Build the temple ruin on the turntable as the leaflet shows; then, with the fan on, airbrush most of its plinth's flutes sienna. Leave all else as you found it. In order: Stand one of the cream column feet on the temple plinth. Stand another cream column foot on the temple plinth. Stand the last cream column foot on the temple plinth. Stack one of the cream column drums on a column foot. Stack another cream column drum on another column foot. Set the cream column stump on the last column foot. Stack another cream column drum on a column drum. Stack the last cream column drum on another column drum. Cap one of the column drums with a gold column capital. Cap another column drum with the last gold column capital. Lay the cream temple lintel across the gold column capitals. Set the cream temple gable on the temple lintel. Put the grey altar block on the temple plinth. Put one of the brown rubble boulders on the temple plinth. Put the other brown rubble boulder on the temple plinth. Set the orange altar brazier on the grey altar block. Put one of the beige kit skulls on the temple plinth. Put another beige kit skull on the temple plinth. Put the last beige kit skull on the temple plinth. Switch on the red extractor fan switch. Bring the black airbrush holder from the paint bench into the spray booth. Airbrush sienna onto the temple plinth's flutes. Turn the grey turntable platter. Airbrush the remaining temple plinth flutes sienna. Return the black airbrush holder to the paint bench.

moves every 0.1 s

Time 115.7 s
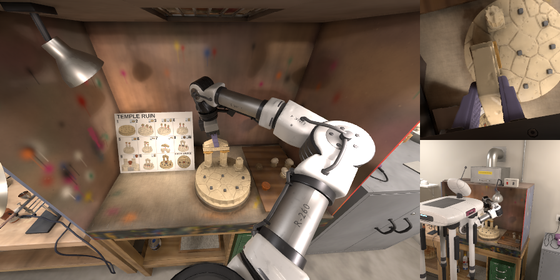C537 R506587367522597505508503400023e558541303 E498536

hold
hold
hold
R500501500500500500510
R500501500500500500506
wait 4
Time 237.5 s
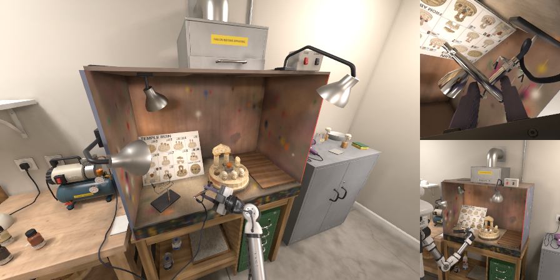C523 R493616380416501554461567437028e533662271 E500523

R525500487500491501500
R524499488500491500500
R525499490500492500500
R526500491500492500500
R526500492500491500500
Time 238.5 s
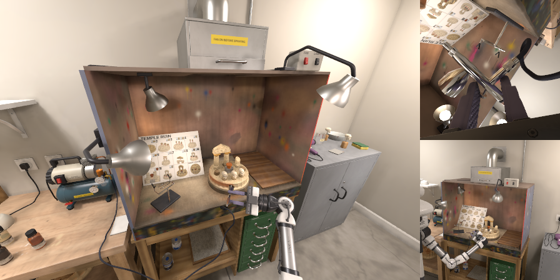C523 R521616371403501525482567428028e550651277 E500523

R524500501500494500500
R524500503500494500500
R523499504500495500500
R521500505500495499500
R521500507500495499500
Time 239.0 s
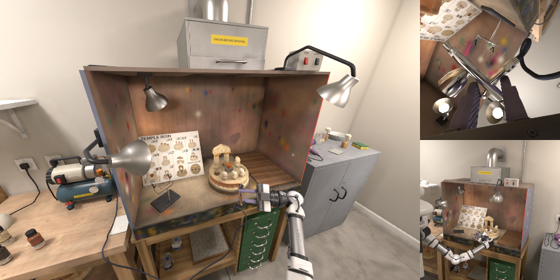C523 R534616373401501515490567427028e556641283 E500523

R521500508500495500500
R520500508499495500500
R518499508500496500500
R516500507
R513501506500501500500
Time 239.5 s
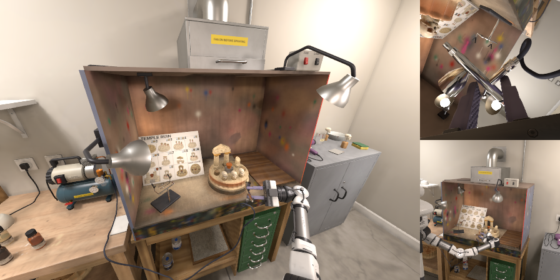C523 R544616377400501508494567426028e560629293 E500523

R512501505499504499500
R510501504500509499500
R509501503500513500500
R508501503500514501500
R507500502500512500500
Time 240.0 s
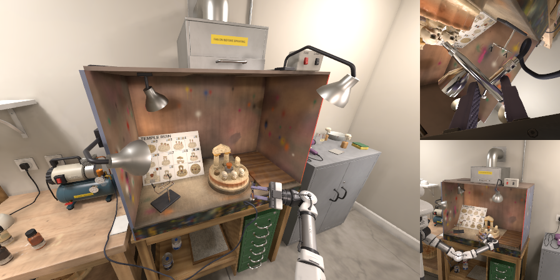C523 R548617379403501525482567428028e561633287 E500523

R504499500500507500500
R501499500
hold
hold
R499501500500499500500
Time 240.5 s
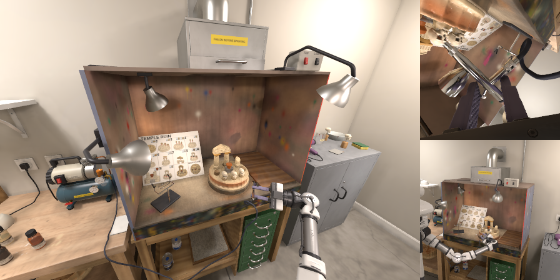C523 R549616379405501531477567429028e561635284 E500523

R497503499500494497500
R495506499501489495500
R495507498501486493500
R493508498500485493500
R492505497500487495500
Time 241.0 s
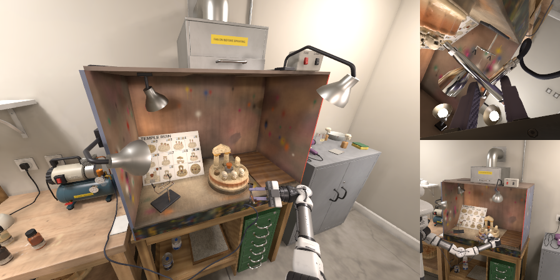C523 R546620379401510510500568427028e562626293 E500523

R491503496500491497500e502488508
R490501495500495498500e504497498
R488499494e503506491
R484499492500502500500
R481500491500504500500
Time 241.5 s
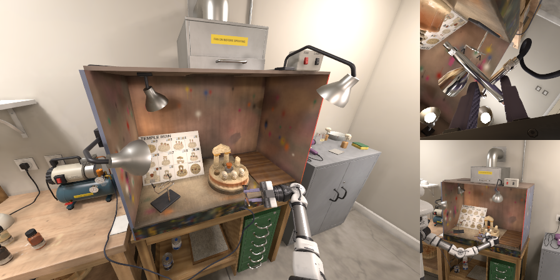C523 R539620375401513505505568427028e563627291 E500523

R479499492500505501500
R478498493501505501500
R478499493500505500500
R478500494500505500500
R477500496500506500500
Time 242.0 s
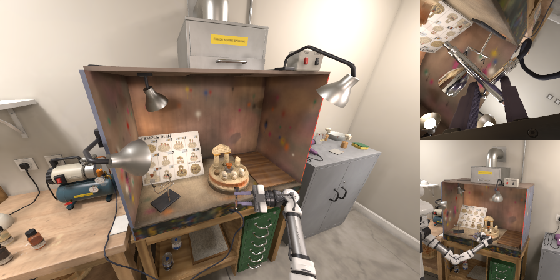C523 R528620372402513514498568427028e559639281 E500523

R476500498500506500500
R476499499500506500500
R475499500500506500500
R474499502500507500500
R474499504500508500500
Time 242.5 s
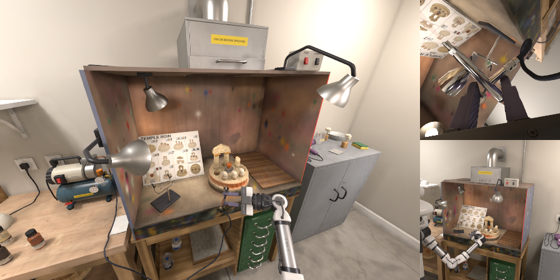C523 R513620372405513528489568428028e553648275 E500523

R474500505500509500500
R474500507500509501500
R473499509500509501500
R473499510500509500500
R475500511500509500500
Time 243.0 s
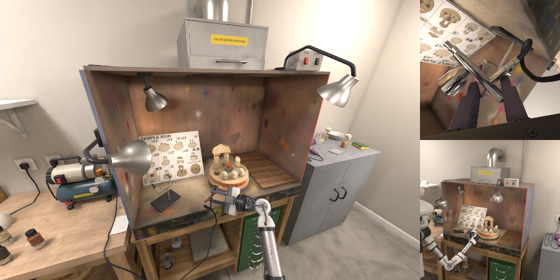C523 R499620377411513543476568431028e546655272 E500523

R476500512500508500500
R477499514500508500500
R477500515500509500500
R477500517500509500500
R479500518501509500500
